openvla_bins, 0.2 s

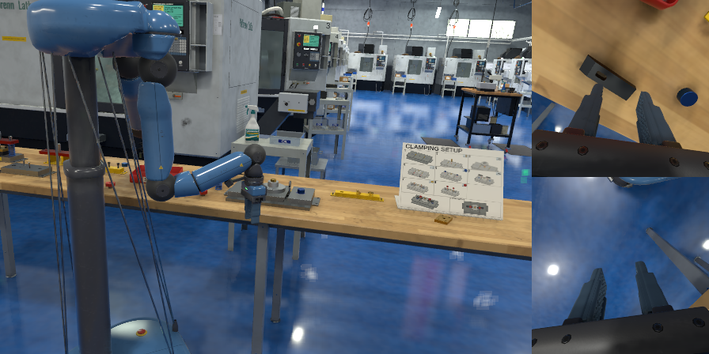R -48 141 1502, -5 96 27, -46 -26 85, 38. L -613 -144 2287, -6 96 27, -98 0 -21, 44. Base. Camera 600, 5 -96 -27

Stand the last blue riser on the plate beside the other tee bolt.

128 128 128 128 128 128 104 128 128 128 128 128 128 118 105 142 140
